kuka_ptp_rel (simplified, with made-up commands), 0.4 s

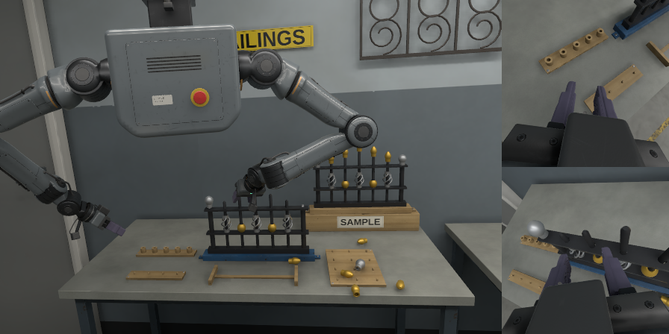R joints -10 59 -84 133 60 -26 26, 241 -173 1026, 75 25 -61, 21 -97 -15, 48. L joints -17 74 -44 108 -7 8 31, 277 290 938, 37 -61 -70, -86 -51 0, 29. Torso joints 638. Base. Camera -1088 -66 1468, 97 -11 -24, -12 -99 -6

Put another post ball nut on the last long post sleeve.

R: PTP_REL {A1 4.10, A2 26.59, A3 2.47, A4 4.34, A5 -26.87, A6 0.66, A7 44.56}
L: PTP_REL {A1 -0.04, A2 0.08, A3 0.01, A4 0.01, A5 0.04, A6 0.04, A7 0.02}
